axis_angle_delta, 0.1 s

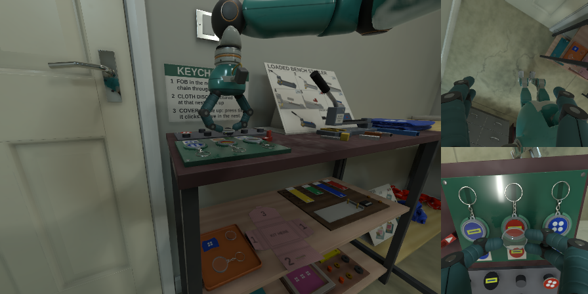R 412 -345 41, 1 0 -100, 41 91 0, 31, tips 0 -25 129, 12 23 131, -12 22 130. L 373 232 271, 0 0 -100, 0 -100 0, 126, tips 0 75 145, 12 -74 147, -12 -74 147. Base. Head -46 15. Camera 163 -67 98, 67 -69 -25, -72 -70 0

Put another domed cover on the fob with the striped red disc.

right position: -0.4 0.4 -1.4; rotation: 0.68 0.73 0.00 0.4; gripper: 1.6; thumb: 0.0 0.3 -0.2; index: 0.0 -0.4 -0.1; middle: 0.0 -0.2 -0.1
left position: 0.0 0.0 0.0
base: 0.0 0.0 0.0
head: 0.2 0.0
